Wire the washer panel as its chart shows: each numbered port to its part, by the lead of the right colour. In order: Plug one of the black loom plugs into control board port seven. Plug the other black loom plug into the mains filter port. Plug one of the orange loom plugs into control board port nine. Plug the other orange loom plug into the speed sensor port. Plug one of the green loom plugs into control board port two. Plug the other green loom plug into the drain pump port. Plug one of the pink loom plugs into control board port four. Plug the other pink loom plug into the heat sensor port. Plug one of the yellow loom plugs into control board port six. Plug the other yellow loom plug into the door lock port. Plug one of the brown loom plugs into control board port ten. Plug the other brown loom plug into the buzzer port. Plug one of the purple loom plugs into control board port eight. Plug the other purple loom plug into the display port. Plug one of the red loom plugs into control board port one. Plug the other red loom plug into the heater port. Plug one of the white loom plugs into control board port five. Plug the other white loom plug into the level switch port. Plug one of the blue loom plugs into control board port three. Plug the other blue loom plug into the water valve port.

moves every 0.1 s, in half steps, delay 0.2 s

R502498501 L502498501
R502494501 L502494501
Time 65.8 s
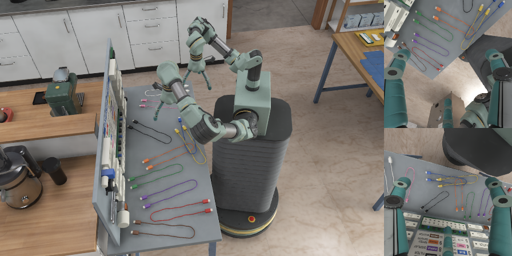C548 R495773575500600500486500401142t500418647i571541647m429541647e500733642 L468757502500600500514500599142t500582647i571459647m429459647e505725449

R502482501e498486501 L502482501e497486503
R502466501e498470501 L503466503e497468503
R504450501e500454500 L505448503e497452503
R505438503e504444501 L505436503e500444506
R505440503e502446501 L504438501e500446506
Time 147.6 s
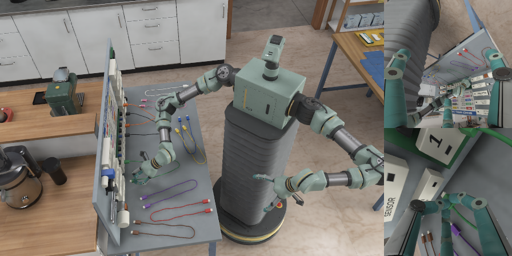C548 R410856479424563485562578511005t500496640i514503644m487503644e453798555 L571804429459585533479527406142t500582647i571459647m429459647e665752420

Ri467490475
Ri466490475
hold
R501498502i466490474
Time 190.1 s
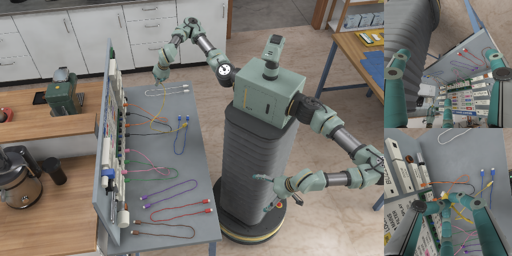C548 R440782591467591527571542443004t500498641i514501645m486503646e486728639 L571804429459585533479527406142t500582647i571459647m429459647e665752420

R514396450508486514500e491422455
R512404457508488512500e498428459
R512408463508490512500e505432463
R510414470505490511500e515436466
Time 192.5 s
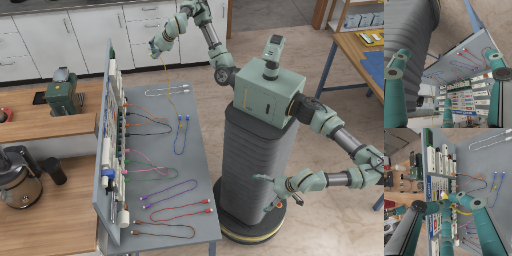C548 R444725572446579531568562461005t500498641i514501645m486503646e497691621 L571804429459585533479527406142t500582647i571459647m429459647e665752420

hold
hold
hold
hold
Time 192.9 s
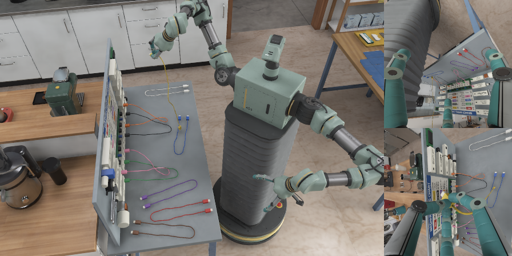C548 R444725572446579531568562461005t500498641i514501645m486503646e497691621 L571804429459585533479527406142t500582647i571459647m429459647e665752420

hold
hold
hold
hold
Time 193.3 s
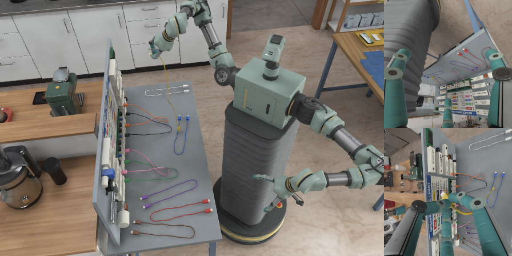C548 R444725572446579531568562461005t500498641i514501645m486503646e497691621 L571804429459585533479527406142t500582647i571459647m429459647e665752420

hold
hold
hold
hold
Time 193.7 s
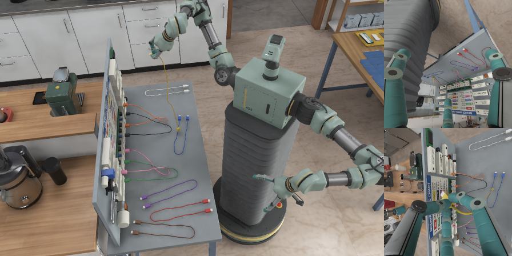C548 R444725572446579531568562461005t500498641i514501645m486503646e497691621 L571804429459585533479527406142t500582647i571459647m429459647e665752420

hold
hold
hold
hold
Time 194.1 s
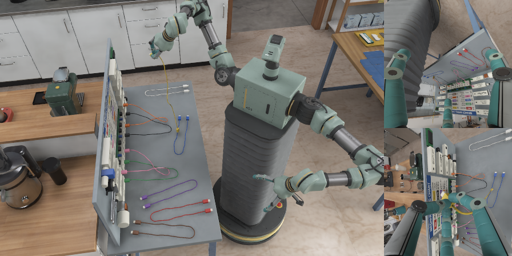C548 R444725572446579531568562461005t500498641i514501645m486503646e497691621 L571804429459585533479527406142t500582647i571459647m429459647e665752420

hold
hold
hold
hold
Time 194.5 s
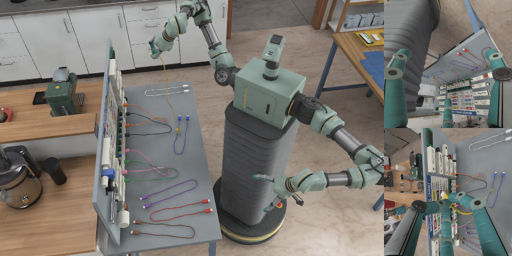C548 R444725572446579531568562461005t500498641i514501645m486503646e497691621 L571804429459585533479527406142t500582647i571459647m429459647e665752420

hold
hold
hold
hold
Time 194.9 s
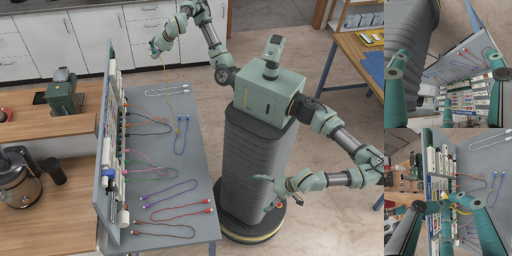C548 R444725572446579531568562461005t500498641i514501645m486503646e497691621 L571804429459585533479527406142t500582647i571459647m429459647e665752420

hold
hold
hold
hold
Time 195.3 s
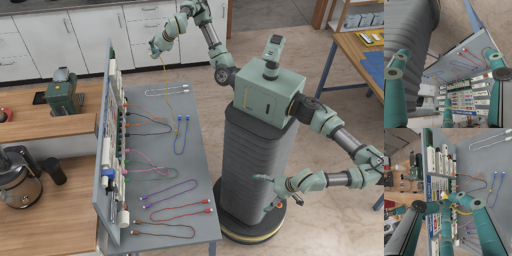C548 R444725572446579531568562461005t500498641i514501645m486503646e497691621 L571804429459585533479527406142t500582647i571459647m429459647e665752420

hold
hold
Rt500506496i472493483m528490481
hold
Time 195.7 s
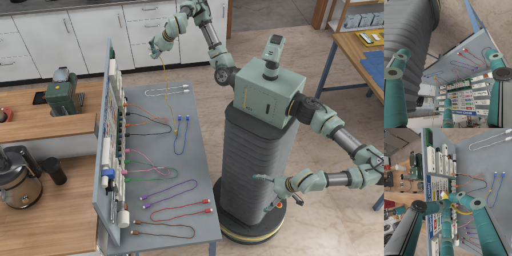C548 R444725572446579531568562461005t500498641i514501645m486503646e497691621 L571804429459585533479527406142t500582647i571459647m429459647e665752420

hold
hold
hold
Ri471493482m529490480
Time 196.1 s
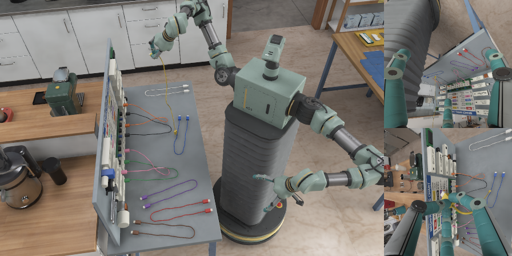C548 R444725572446579531568562461005t500498640i514502646m486504646e497691621 L571804429459585533479527406142t500582647i571459647m429459647e665752420

hold
hold
hold
hold
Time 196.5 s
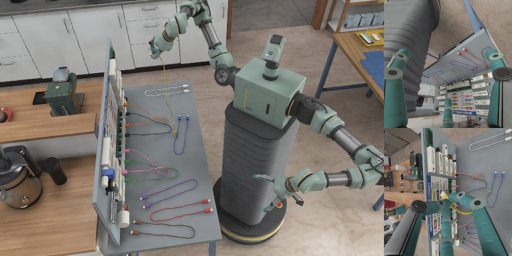C548 R444725572446579531568562461005t500498640i514502646m486504646e497691621 L571804429459585533479527406142t500582647i571459647m429459647e665752420

hold
hold
hold
hold
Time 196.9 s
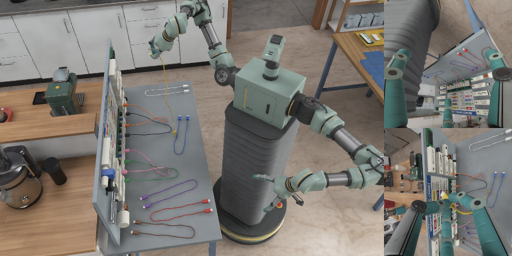C548 R444725572446579531568562461005t500498640i514502646m486504646e497691621 L571804429459585533479527406142t500582647i571459647m429459647e665752420

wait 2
R500498513e493508504
R497498524502502499500e495512510
R494496535502506501500
R492494544503512503500
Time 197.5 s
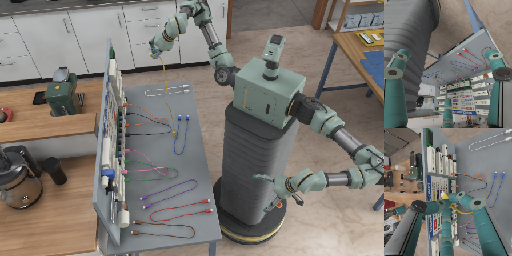C548 R444725573446579531568562461005t500498640i514502646m486504646e496692622 L571804429459585533479527406142t500582647i571459647m429459647e665752420

R494492550501516504500
R493492554501520504500
R493490559504520505500
R490490564504522505500
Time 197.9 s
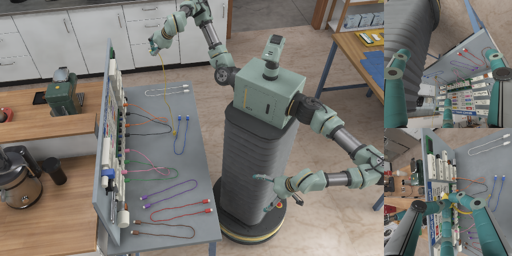C548 R443725581448578535564563457005t500498640i514502646m486504646e499693625 L571804429459585533479527406142t500582647i571459647m429459647e665752420

R489490574506524505500
R486488586506526505500
R485488594506530507500e514512519
R483488601506534507500
